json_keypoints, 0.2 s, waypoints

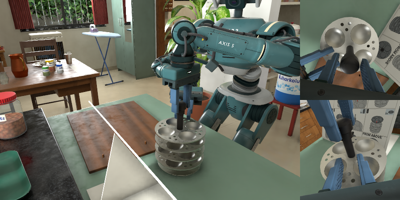R 515 246 952, 65 68 -34, 72 -69 0, 28. L 548 279 1003, 0 0 -100, 97 25 0, 42. Base. Camera 911 763 1270, -44 -82 -38, -88 48 -3
{"right": {"points": [437.0, 165.1, 993.4, 498.1, 262.7, 952.1, 532.4, 229.6, 952.0]}, "left": {"points": [547.4, 279.3, 1122.9, 577.9, 286.9, 1003.0, 517.9, 271.5, 1002.8]}, "base": [0.0, 0.0, 0.000]}

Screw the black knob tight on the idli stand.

{"right": {"points": [437.0, 165.1, 993.3, 498.1, 262.7, 952.0, 532.4, 229.6, 951.9]}, "left": {"points": [547.5, 279.0, 1122.9, 571.0, 299.9, 1003.0, 524.8, 258.5, 1002.8]}}
